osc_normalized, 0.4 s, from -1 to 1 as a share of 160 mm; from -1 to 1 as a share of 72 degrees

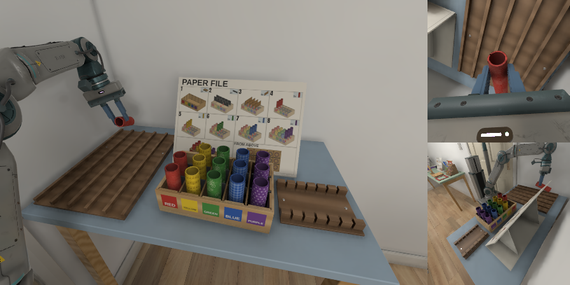R 585 181 133, 8 -27 -96, -50 82 -27, 29. Camera 94 -320 427, 80 26 -54, 30 -95 -1

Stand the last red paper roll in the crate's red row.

[-0.182, -0.586, 0.160, -0.275, 0.233, 0.243, 0.59]
